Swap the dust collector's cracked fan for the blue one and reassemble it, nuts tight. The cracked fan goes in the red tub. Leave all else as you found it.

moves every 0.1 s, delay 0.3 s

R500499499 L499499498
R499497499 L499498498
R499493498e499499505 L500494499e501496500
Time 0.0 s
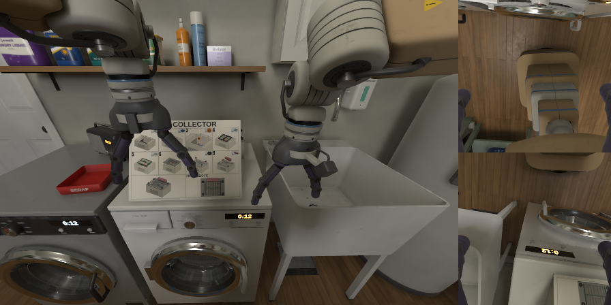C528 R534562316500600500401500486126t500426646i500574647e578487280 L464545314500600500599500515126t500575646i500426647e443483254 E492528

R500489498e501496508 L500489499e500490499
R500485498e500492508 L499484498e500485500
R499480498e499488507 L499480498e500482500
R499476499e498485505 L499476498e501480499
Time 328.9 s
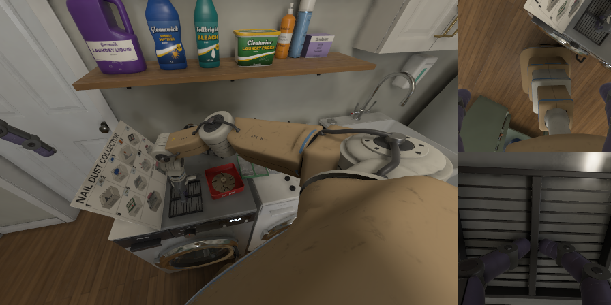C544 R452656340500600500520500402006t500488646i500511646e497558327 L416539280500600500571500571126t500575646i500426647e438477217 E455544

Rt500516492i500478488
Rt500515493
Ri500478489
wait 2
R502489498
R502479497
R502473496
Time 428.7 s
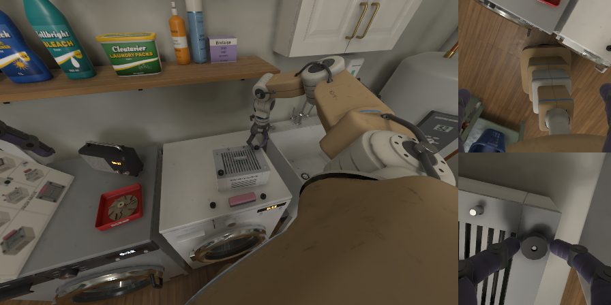C544 R536629394500600500593500536027t500478646i500522646e562534351 L416539280500600500571500571126t500575646i500426647e437477217 E455544

R500498498500525499500t500503499
R500498498500547500500t500508497i500490497
R501499497500556501500t500514495i500483493
R501498497500558500500t500514494i500481492
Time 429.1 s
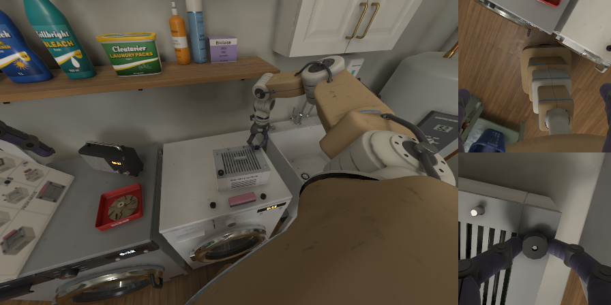C544 R536629394500600500594500534022t500481647i500520647e561534351 L416539280500600500571500571126t500575646i500426647e437477217 E455544

R500498497500559500500t500514495
R500498497500560500500
R500498497500560500500i500481493
R500498497500559500500
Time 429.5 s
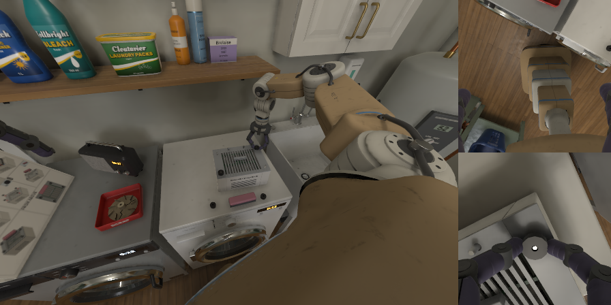C544 R536629394500600500591500459020t500482646i500518646e562537351 L416539280500600500571500571126t500575646i500426647e437477217 E455544

R500498498500559500500e495502501
R500498498500559500500
R499498498500560500500e494499501
R499498498500560500500
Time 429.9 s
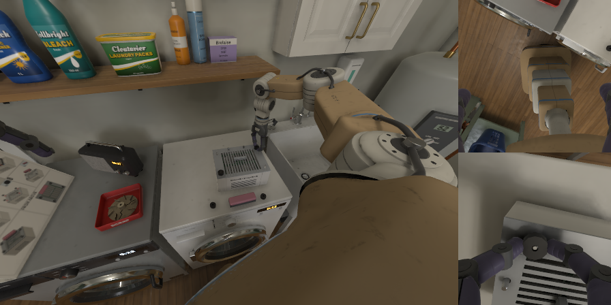C544 R536629394500600500526500403020t500482646i500518646e563540351 L416539280500600500571500571126t500575646i500426647e437477217 E455544

R499498498500558500500e495502501
R499498498500560501500e497500501
R499498498500560501500
R499498498500559500500e495500502
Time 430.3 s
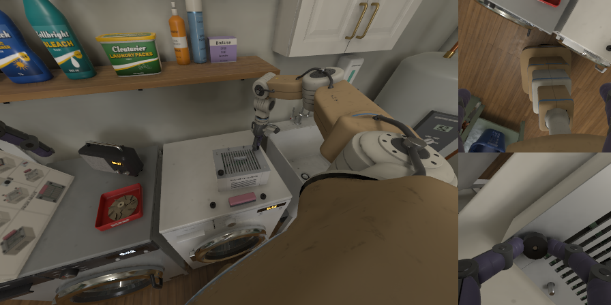C544 R536629394501600500442500419020t500482646i500519646e562540351 L416539280500600500571500571126t500575646i500426647e437477217 E455544

R500498498500559500500
R500498499500560500500e496500500
R500498499500559500500
R500498499501559500500e497499501
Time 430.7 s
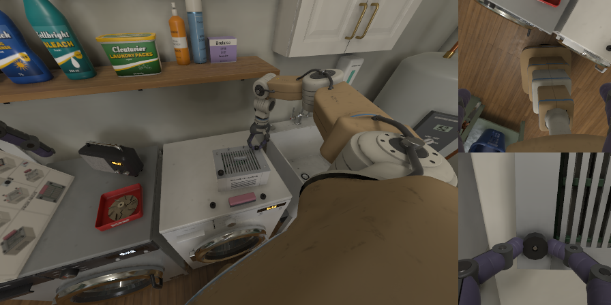C544 R536629394500600500400500493020t500482646i500518646e562540351 L416539280500600500571500571126t500575646i500426647e437477217 E455544

R500499499501559500500
R500498498500559500500e496500500
R500498498500560501500
R501498499501556500500
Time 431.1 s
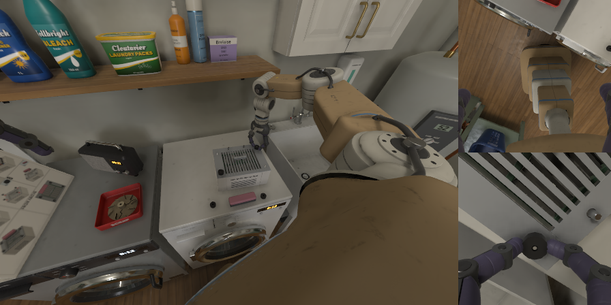C544 R536629394500600500432500573020t500482646i500518646e562540351 L416539280500600500571500571126t500575646i500426647e437477217 E455544

R501498498501535500500
R501499498500513500500
hold
hold
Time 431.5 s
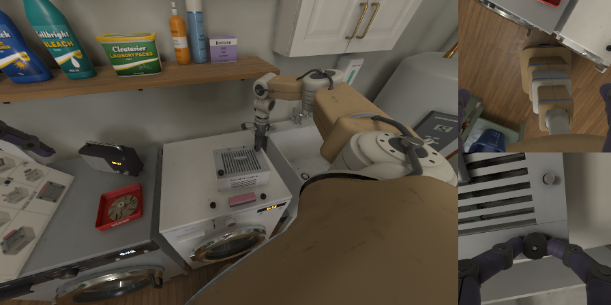C544 R536629394500600500511500599020t500482646i500518646e563541351 L416539280500600500571500571126t500575646i500426647e437477217 E455544

Rt500510496i500486495
R501498498501499500500t500504499i500495499
R500498498501498500500t500499500i500501500
R500498498500494500500t500497500i500503500
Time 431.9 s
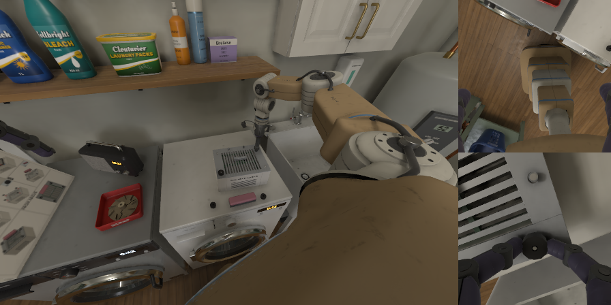C544 R536629394500600500522500598020t500482646i500518646e563541351 L416539280500600500571500571126t500575646i500426647e437477217 E455544

R501499498500476500500t500495500i500505500
R500499498500455500500t500494500i500506500
R500498498500444500500e494493502
R499497498500441500500t500498500i500502500
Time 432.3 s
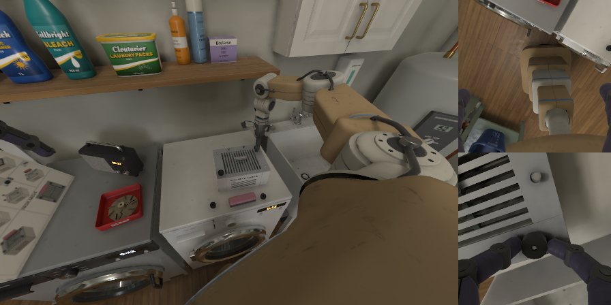C544 R536629394500600500514500599025t500479646i500520646e563541351 L416539280500600500571500571126t500575646i500426647e437477217 E455544

R499497498501441500500
R500498497501441500500
R501498498500442500500
R500498498500441500500
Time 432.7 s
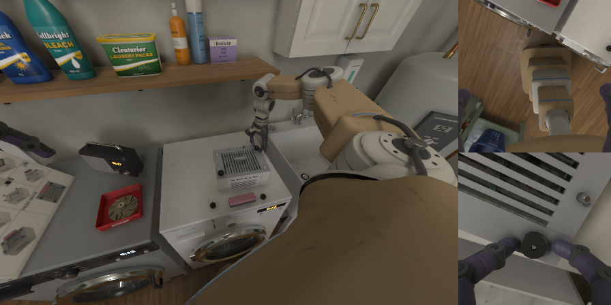C544 R536629394500600500436500577034t500474646i500525647e562539351 L416540280500600500571500571126t500575646i500426647e437477217 E455544

R500498498500441500500
R500498498500441499500
R500498498501441499500
R500498498501440500500e498501500
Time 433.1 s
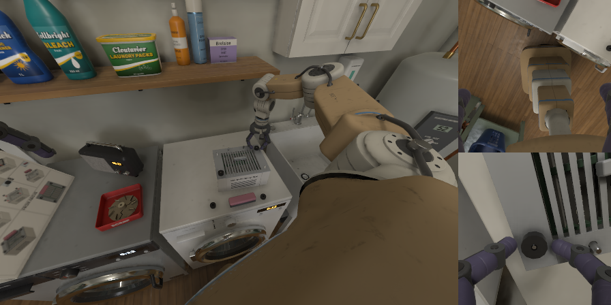C544 R536629394500600500400500501034t500474646i500525647e562538351 L416539280500600500571500571126t500575646i500426647e437477217 E455544

R500498498500441500500
R501498498500440500500e497503501
R500498498500442500500
R500499497500442500500
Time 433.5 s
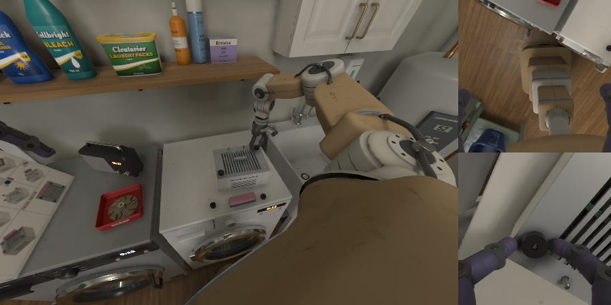C544 R536629394500600500436500423034t500474646i500525647e562536351 L416539280500600500571500571126t500575646i500426647e437477217 E455544

R499498498501440500500e498502501
R500497498501440500500
R501498498500440499500e496503502
R500498498500442500500
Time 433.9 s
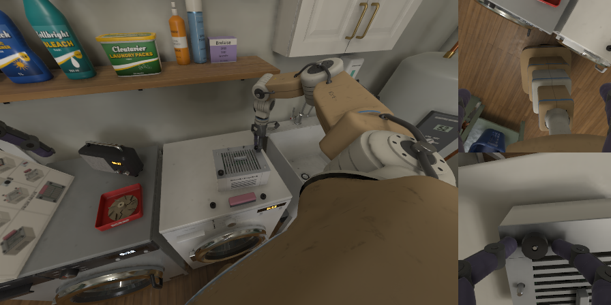C544 R536629394500600500518500402034t500474646i500525647e561535351 L416539280500600500571500571126t500575646i500426647e437477217 E455544

R500499497500440500500e497502501
R500498498501441500500
R501498498500442500500e497502502
R500497498500444500500
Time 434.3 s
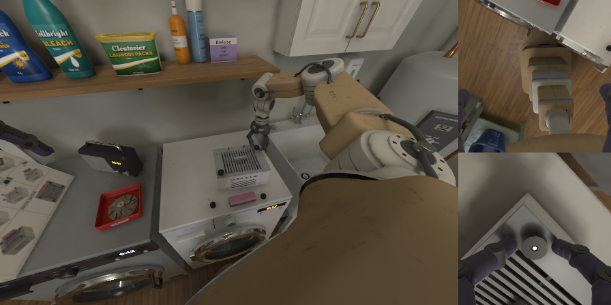C544 R536629394500600500588500452034t500474646i500525647e562535351 L416539280500600500571500571126t500575646i500426647e437477217 E455544

R500498498500466500500
R500498498500488500500
hold
hold
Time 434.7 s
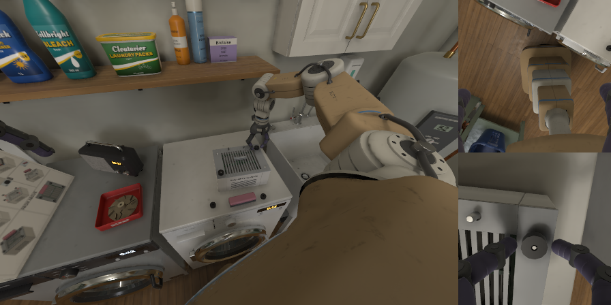C544 R536629394500600500595500531034t500474646i500525647e562536351 L416539280500600500571500571126t500575646i500426647e437477217 E455544

Rt500506500i500495500
R500497498501500500500
Rt500506500i500495500
Rt500506500i500495500
Rt500501499i500495500
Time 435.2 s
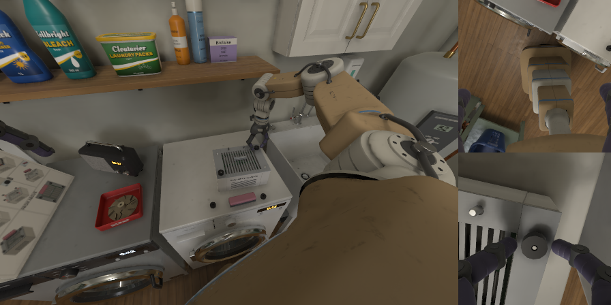C544 R536629394500600500593500536033t500475646i500524647e561535351 L416539280500600500571500571126t500575646i500426647e437477217 E455544

R500498498500504500500t500514494i500481492
R500498498500524500500t500527486i500463479
R500498498500544500500t500537478i500452466
R500498498500554501500t500535479i500453467
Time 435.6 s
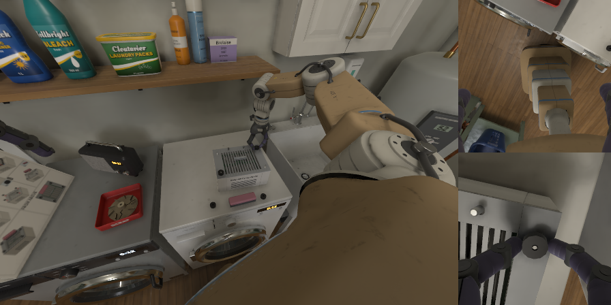C544 R536629394500600500593500536024t500480647i500520647e562535351 L416539280500600500571500571126t500575646i500426647e437477217 E455544

R500498497500555501500t500534480
R500497497500556500500
R500497497500555500500
R500497497500555500500
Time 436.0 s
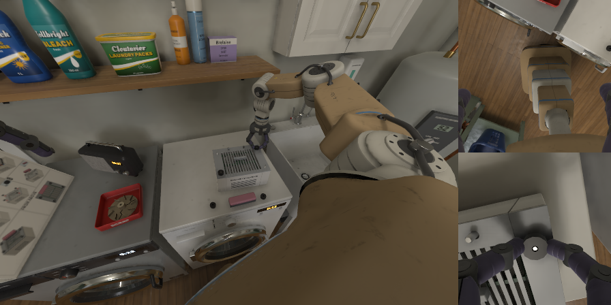C544 R536629394500600500599500483018t500483645i500518646e562537351 L416539280500600500571500571126t500575646i500426647e437477217 E455544

R500497497500556500500
R499497497500556500500e495500501
R499497497500556501500
R499497497500556501500e497499500
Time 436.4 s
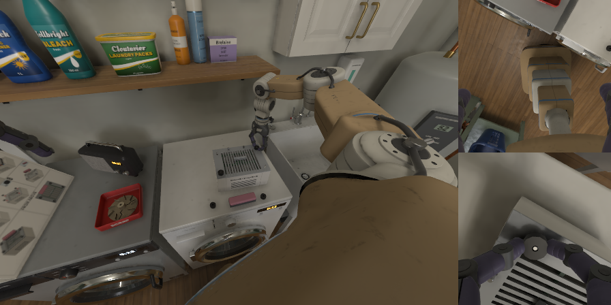C544 R536629394500600500554500416018t500483645i500518646e563540351 L416539280500600500571500571126t500575646i500426647e437477216 E455544

R499497498500556500500
R499497498500555500500e494500502
R499497498500556500500
R499497498500556501500e497499501
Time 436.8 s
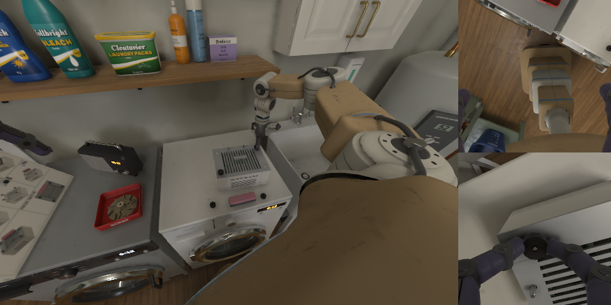C544 R536628394500600500474500404018t500483645i500518646e563539351 L416538280500600500571500571126t500575646i500426647e437477216 E455544

R499497498501555501500
R499497498501555500500e497499502
R499497499500555500500
R499497499500555500500e494500500
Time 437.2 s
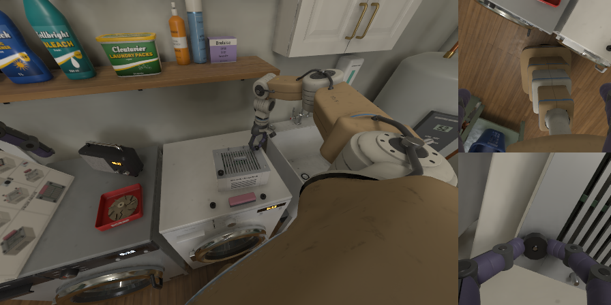C544 R536629394500600500411500454018t500483645i500518646e563540351 L416539280500600500571500571126t500575646i500426647e437477217 E455544

R499497499500555501500
R500497499500555501500e497500501
R500497499500556500500
R500497499500556500500e496500500
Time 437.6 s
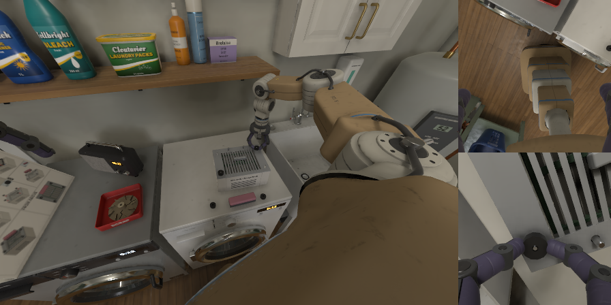C544 R536629394500600500406500534018t500483645i500518646e563540351 L416539280500600500571500571126t500575646i500426647e437477217 E455544

R500497499501552500500
R500497499501532500500
R500497498500512500500
hold
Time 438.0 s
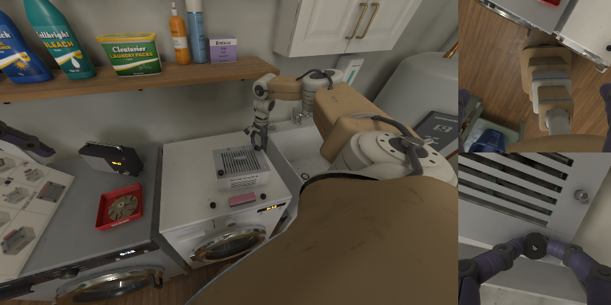C544 R536629394500600500462500593018t500483645i500518646e563540351 L416539280500600500571500571126t500575646i500426647e437477217 E455544

hold
R500497499501517500500e497498500
R500497499501532501500
R500497498500525501500
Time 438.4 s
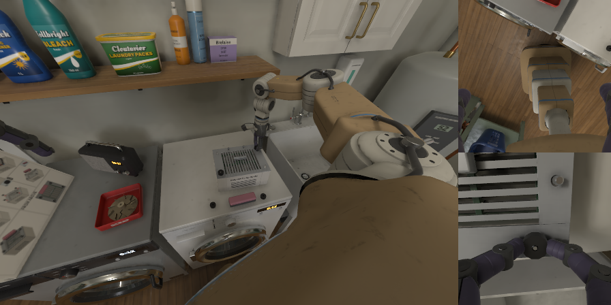C544 R536629394500600500490500599018t500483645i500517646e563541351 L416539280500600500571500571126t500575646i500426647e437477217 E455544

hold
hold
hold
R500497498500518500500
